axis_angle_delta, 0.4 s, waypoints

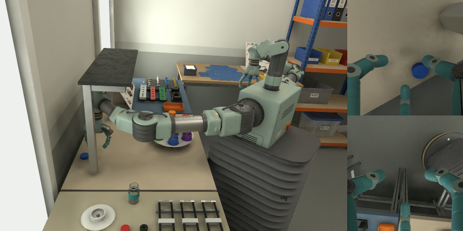R 294 -427 1008, 0 0 -100, -40 92 0, 73, tips 0 -44 146, 39 22 146, -38 22 146. L 554 532 874, 5 4 -100, -59 81 0, 64, tips 0 40 146, 34 -20 147, -35 -20 146. Base. Camera -309 1082 1539, 55 -71 -44, -76 -64 7

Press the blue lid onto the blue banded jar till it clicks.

right position: 0.0 0.0 0.0; rotation: 1.00 0.09 -0.01 0.1; gripper: 7.3; thumb: 0.0 -0.1 0.0; index: 0.1 0.1 0.0; middle: 0.0 0.0 0.0
left position: 3.0 4.1 -0.7; rotation: 0.14 0.31 0.94 1.8; gripper: 6.4; thumb: 0.0 -0.1 0.0; index: -0.1 0.0 0.0; middle: 0.0 0.0 0.0
base: -0.1 0.0 0.0
